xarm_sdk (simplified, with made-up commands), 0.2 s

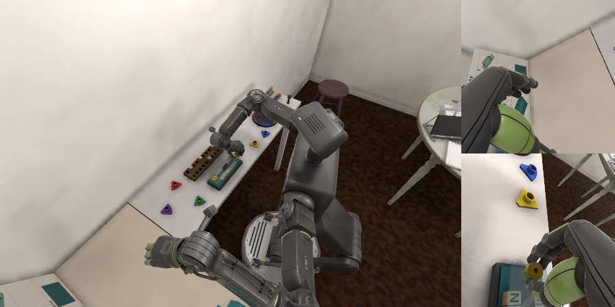R 385 -158 66, 1 -1 -100, -63 -78 0, 16, tips 14 31 124, 24 62 126, 6 62 125, -10 43 56, -22 42 51. L 350 491 380, 0 0 -100, -100 0 0, 96, tips 15 12 123, 21 -106 124, 4 -106 125, -13 -107 122, -28 -104 102. Base. Camera 131 643 1087, 21 -60 -77, -94 -33 0
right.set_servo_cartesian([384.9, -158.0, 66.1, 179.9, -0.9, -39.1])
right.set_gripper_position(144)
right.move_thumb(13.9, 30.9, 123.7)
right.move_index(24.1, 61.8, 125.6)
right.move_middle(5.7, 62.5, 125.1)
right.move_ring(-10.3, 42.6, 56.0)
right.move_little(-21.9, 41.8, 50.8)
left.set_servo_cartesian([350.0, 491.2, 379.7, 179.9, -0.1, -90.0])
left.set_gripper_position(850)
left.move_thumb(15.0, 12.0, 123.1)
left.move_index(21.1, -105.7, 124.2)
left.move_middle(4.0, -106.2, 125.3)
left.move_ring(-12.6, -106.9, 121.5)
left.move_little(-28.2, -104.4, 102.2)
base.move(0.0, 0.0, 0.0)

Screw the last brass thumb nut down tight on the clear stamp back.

right.set_servo_cartesian([384.6, -157.9, 66.8, 180.1, -0.8, -38.2])
right.set_gripper_position(11)
right.move_thumb(16.4, 36.4, 122.7)
right.move_index(23.6, 58.8, 124.6)
right.move_middle(5.7, 60.4, 124.6)
right.move_ring(-10.6, 42.1, 55.9)
right.move_little(-21.5, 41.8, 50.6)
left.set_servo_cartesian([349.9, 491.2, 379.7, 180.0, 0.0, -90.0])
